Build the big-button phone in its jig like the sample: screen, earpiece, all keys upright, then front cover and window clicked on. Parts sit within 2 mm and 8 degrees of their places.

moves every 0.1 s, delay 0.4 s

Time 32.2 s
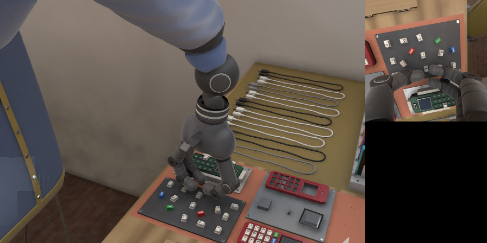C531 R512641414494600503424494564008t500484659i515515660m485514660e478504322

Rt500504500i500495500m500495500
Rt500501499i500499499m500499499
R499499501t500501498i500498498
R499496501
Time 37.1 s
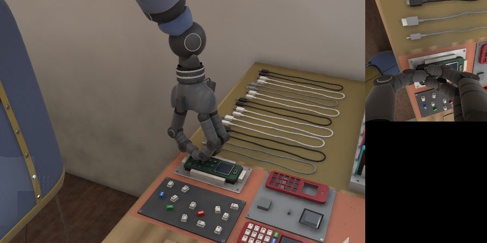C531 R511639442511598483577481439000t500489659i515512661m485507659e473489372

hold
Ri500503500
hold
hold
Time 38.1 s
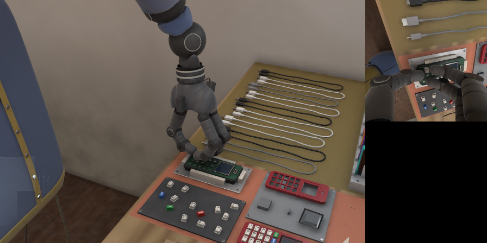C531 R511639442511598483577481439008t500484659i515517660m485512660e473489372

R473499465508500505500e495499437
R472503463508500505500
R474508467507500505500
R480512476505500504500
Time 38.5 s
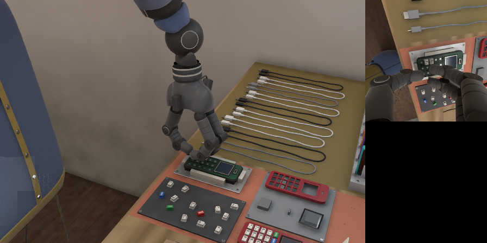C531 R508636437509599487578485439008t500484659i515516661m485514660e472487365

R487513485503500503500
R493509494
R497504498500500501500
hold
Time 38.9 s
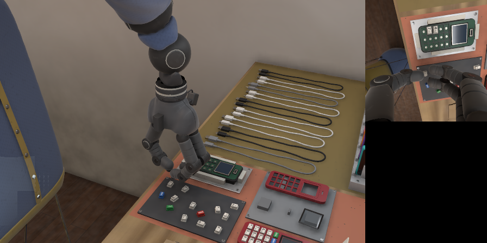C531 R497638423503600498578497438008t500484659i515515660m485514660e471488340

hold
R500501501
hold
hold
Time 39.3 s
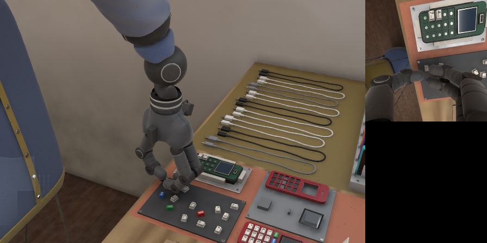C531 R494640420501600500579499438008t500484659i515515660m485514660e471491333

hold
hold
R500504501
R500507501
R500508501
R500506501
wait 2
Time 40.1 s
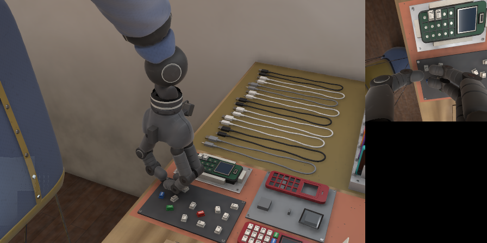C531 R495641420501600500579499438008t500484659i515515660m485514660e472491333

Rt500505500i500496500m500496501
Ri500495500
Rt500505499i500495500m500495500
Rt500505500i500495500m500495500
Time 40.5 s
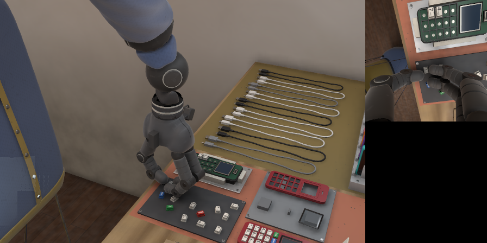C531 R495643420501600500579499438008t500484659i515515660m485514660e473493334

Rt500501499i500499499m500499499
R499499501t500501498i500498498
R499496501
R499492501t500503499i500496498m500498500
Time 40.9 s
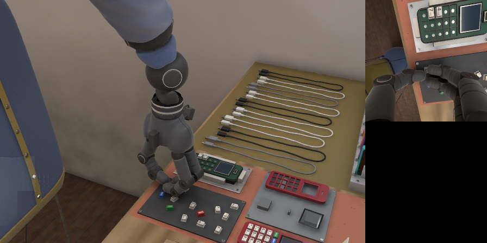C531 R495643420501600500579499438000t500488659i515511661m485510660e473493334

R501489502m500498500e492492500
R508487507500499501500e494492506
R517485515499499503500e499495513
R529488524498500505500e508502525
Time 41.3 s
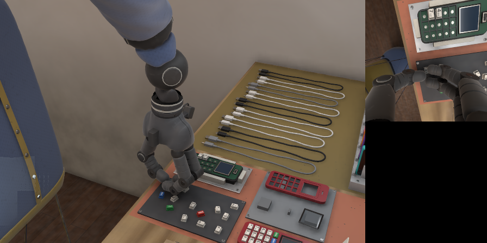C531 R495642420501600500579499438000t500488658i515512661m485509659e473492333

R536493530497500507500e516508536
R538499531498500507500e519511540
R534504529498500506500
R525506521499500504500
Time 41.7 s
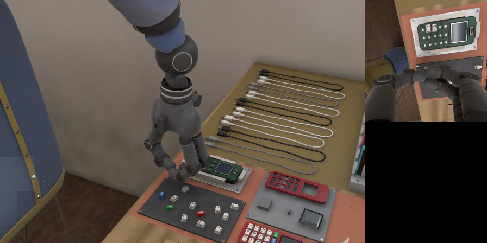C531 R499636424498600499579501439000t500489659i515512661m485507659e471490336

R516506514499500502500
R507504506
hold
hold
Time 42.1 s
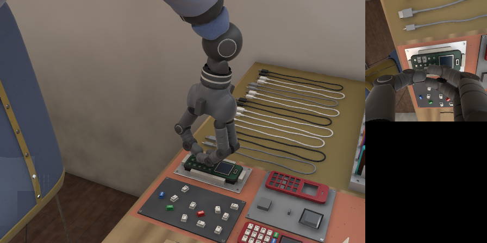C531 R514635436488599496579507439000t500489659i515512661m485507659e478494351

hold
hold
hold
hold
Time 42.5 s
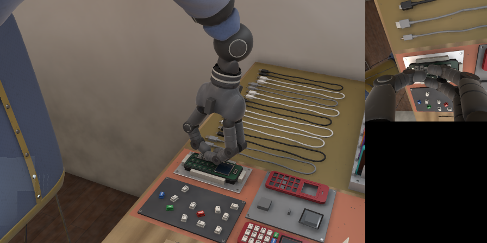C531 R517637438487599495579508439000t500489659i515512661m485507659e480496357

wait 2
R499503501501500503500
R499506502502501506500
R500507501
R499505501
R499503501
R501501501
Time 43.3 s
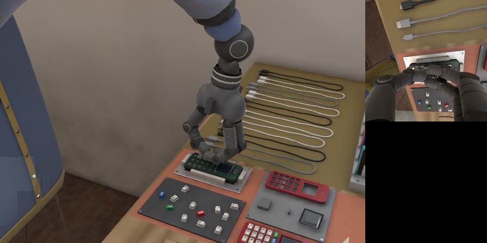C531 R517637438484599496578510439000t500489659i515512661m485507659e481497356

hold
Rt500501499i500496498
Ri500499500
Rt500499500i500501500m500501500
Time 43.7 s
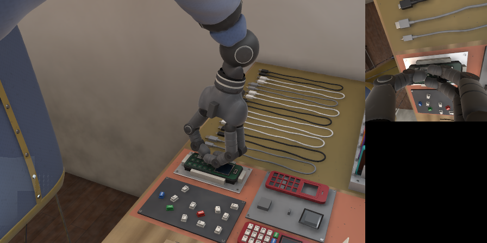C531 R517639439482598497578513438000t500489659i515512661m485507659e483499355

Rt500498500i500503500m500503500
Rt500496500i500504500m500504500
Rt500496500m500506501
hold
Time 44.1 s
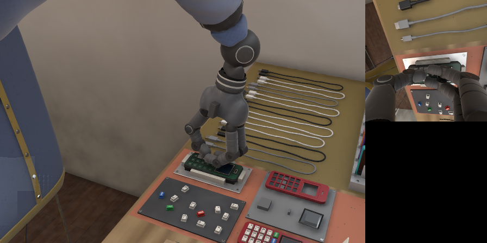C531 R517639439482598497578513438000t500489659i515512661m485507659e483499355

Ri500501500m500503500
hold
hold
hold
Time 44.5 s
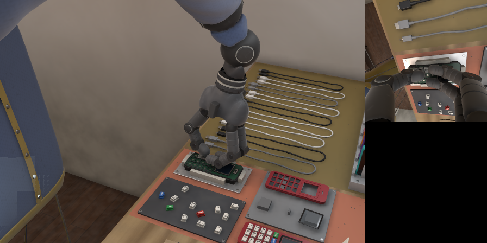C531 R517639439482598497578513438006t500485659i515515661m485512660e483499356

R499497501
R498493499500501500500
R493493492501508499500
R487495482501516497500t500500499i500499499m500501500
R479497469500525495500
R472498460499534494500
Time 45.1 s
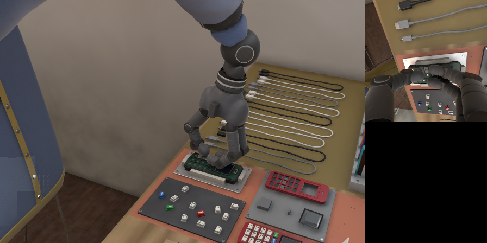C531 R517638439482598497578513438008t500484659i515515661m485514660e483499356

R467499454498540493500e481500436
R465501451496543493500e477498443
R467504455496540494500e479498455
R473509463496534496500e486500469
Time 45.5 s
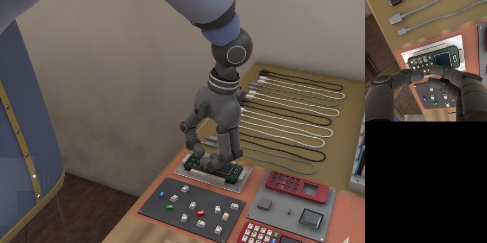C531 R513636432486599501563510423008t500484659i515515660m485514660e480499341

R482512474496524497500
R488514484497515499500
R494509493498507500500
R498504499
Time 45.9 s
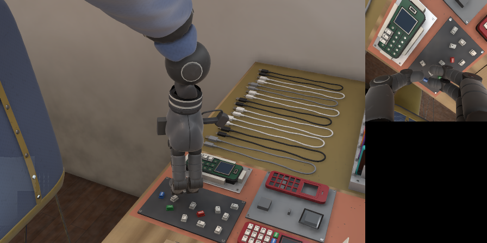C531 R499636412498600504511504401008t500484658i515515660m485515660e472499317

hold
hold
hold
hold
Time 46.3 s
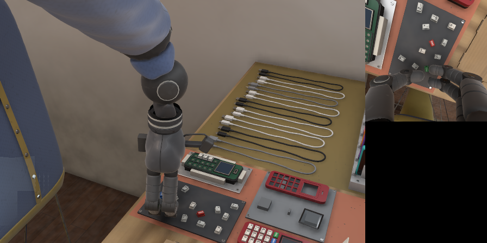C531 R494641404501600501486501401008t500484658i515515660m485515660e471500312

R499500501
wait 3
R499504501
R499506500
R499507500
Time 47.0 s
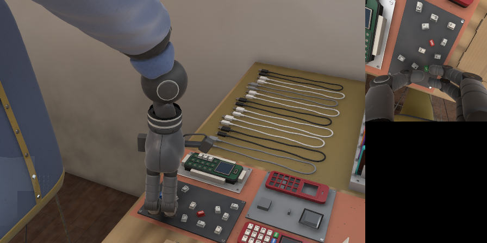C531 R494640404501600500486500401008t500484658i515515660m485515660e471500312

R500505501t500504500i500496500m500496500
Rt500505500i500495500m500495500
R500502501i500495500
R499501501t500504500i500495500m500495500
Rt500500499i500499499m500500499
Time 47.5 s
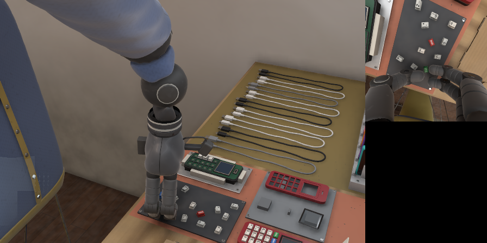C531 R494642404500600500486500401008t500484658i515515660m485515660e472501312

R499498501i500498498
R499496501t500502498i500496497m500499499
R500492501m500499500
R501489502500499500500i500497499
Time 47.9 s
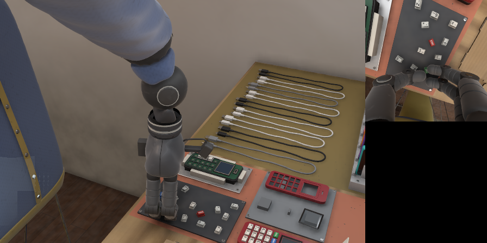C531 R494643404501600500486500401000t500488659i515511661m485510660e472501312

R506486509501493500500
R513486518501484502500e499492512
R522489530501474503500e507494526
R529493539502466505500e514497538
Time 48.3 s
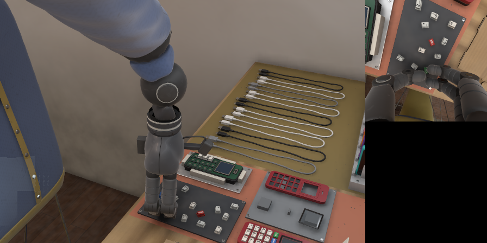C531 R494641404501600500486500401000t500488658i515511660m485509659e471500312

R535497546502459506500
R538500549501456506500
R534503546501460505500
R528505538500467504500
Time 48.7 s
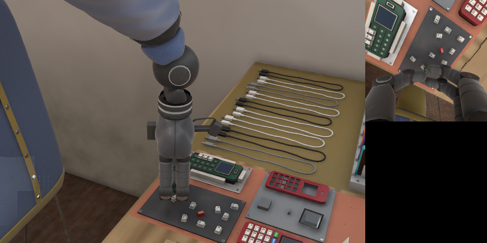C531 R499635410498600501507501400000t500488658i515512661m485509659e471497317

R519506526500476502500
R511506517500484501500
R505504507
R501502503500498500500
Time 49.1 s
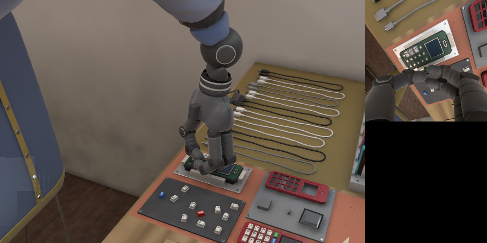C531 R514635429489599499561506421000t500488658i515512661m485509659e479497341

hold
R499501500
hold
hold
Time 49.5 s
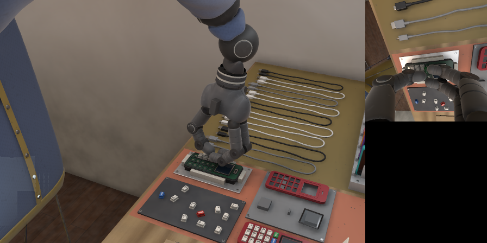C531 R520636437486599495578508438000t500488658i515512661m485509659e481498356

hold
Rt500502500i500496498
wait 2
R499503501499501498500
R499506502498502497500e499497507
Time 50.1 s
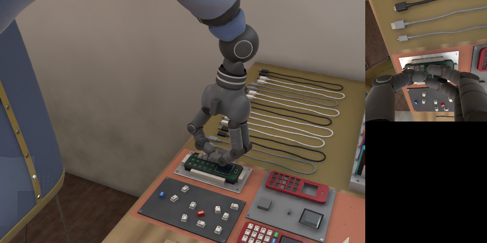C531 R520637437487599495578508439000t500488658i515512661m485509659e481498356

R499506502
R499504501
R500503501
R501502501
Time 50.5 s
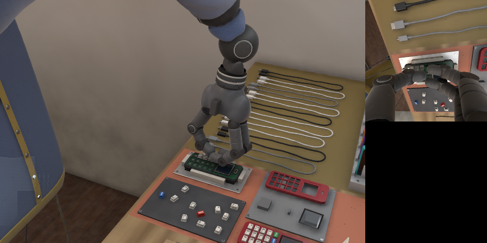C531 R520637437488599495578507438000t500488659i515511661m485509659e481498356

R501501501
Rt500501499i500497498
Ri500499499
Rt500499500i500501500m500501500
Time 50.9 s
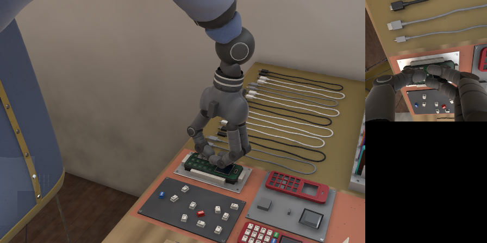C531 R520639437489599494577505437000t500488659i515511661m485509659e481497358

Rt500498500i500503500m500503500
Rt500496500i500504500m500504500
Rt500496500m500504500
hold
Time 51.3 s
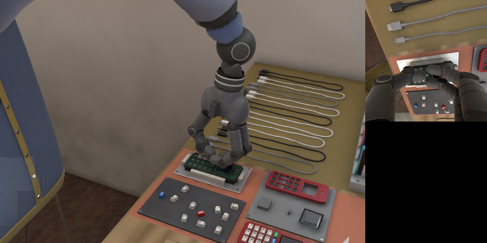C531 R520639438489599494578505437000t500488659i515511661m485509659e481497358

Rt500498500
hold
Rt500499501
hold
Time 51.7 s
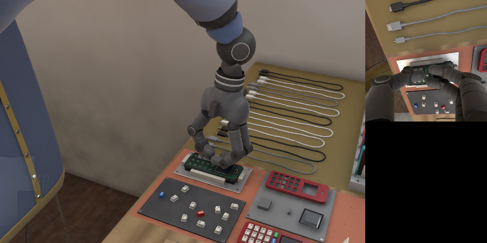C531 R520639438489599494578505437006t500485659i515515661m485512659e481497358

hold
R499497501
R500493500500501499500
R501492494500508499500
R502495487499516499500t500501499
R503498479499526499500m500501501
R504498474498535499500i500499499
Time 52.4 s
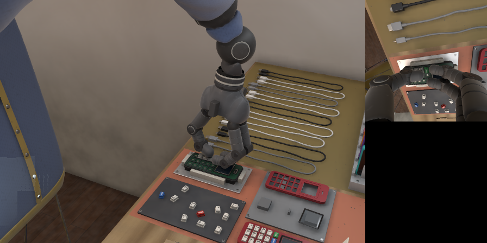C531 R520638438489599494577505437008t500483660i515515661m485513659e481497358

R506499467498542500500
R507500465498546500500
R507501463497548500500e500517451
R506501463497547501500e497516454
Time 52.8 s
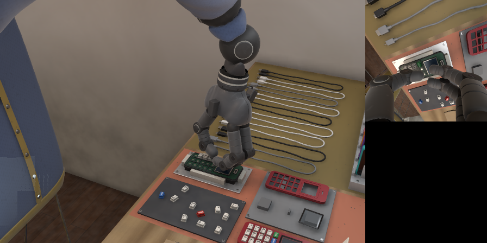C531 R521636431489599496557503418008t500484659i515515661m485514659e481498351

R505504469498541501500
R504508474498534501500
R503511482498524500500
R502512489498516500500
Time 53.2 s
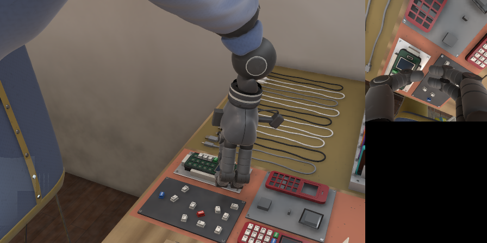C531 R525635416488599501494500400008t500484659i515515660m485514660e482505331

R501509496499508500500
hold
R499501501
hold
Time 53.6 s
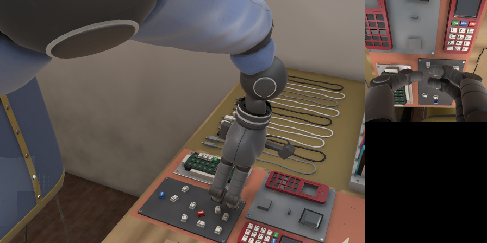C531 R526639406488599505452498412008t500484659i515515660m485514660e482512316

hold
hold
hold
hold
hold
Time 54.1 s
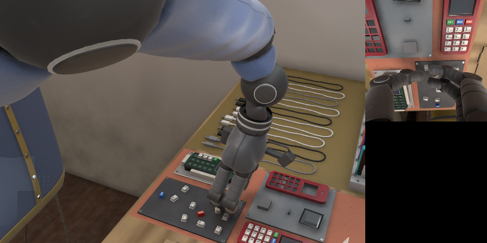C531 R527640405488599505448498414008t500484659i515515660m485514660e483514314

R499504501
R499507500
R499508500
R500505501t500504500i500496500m500496500
R500503501t500505500i500495500m500495500
Rt500505500i500495500m500495500
Rt500504500i500495500m500495500
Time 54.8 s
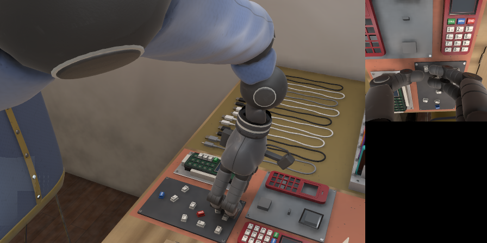C531 R526642405488599505448498414008t500484659i515515660m485514660e483515314

R499500501t500500499i500499499m500500499
R499498501t500501498i500498498m500500499
R499496501t500503498i500496498m500499499
R500492501i500497499
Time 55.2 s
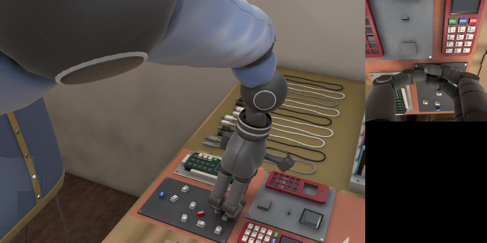C531 R527643405488599505448498414000t500488659i515511661m485509660e484516314

R499489502500501501500t500503499
R498487506500507501500
R497486511499515501500
R495489517499525502500e502504500
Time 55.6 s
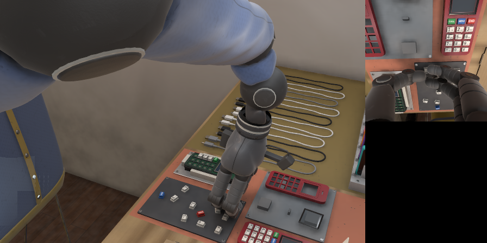C531 R526641405488599505448498414000t500488659i515511661m485508659e483515314

R494493522499533503500e506511498
R493498526500539504500e510519494
R492499529501543504500e511524492
R491501530501544504500
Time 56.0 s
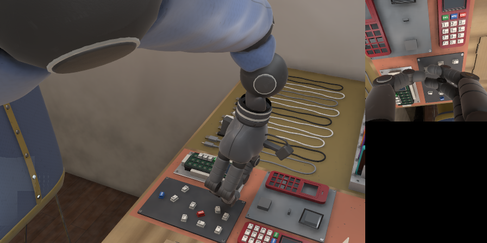C531 R526636408488599506436497423000t500488659i515512661m485507659e482514314

R491501529502544504500
R491500529502544503500
R491501528503544503500e508521494
R491502527503540502500e508518497
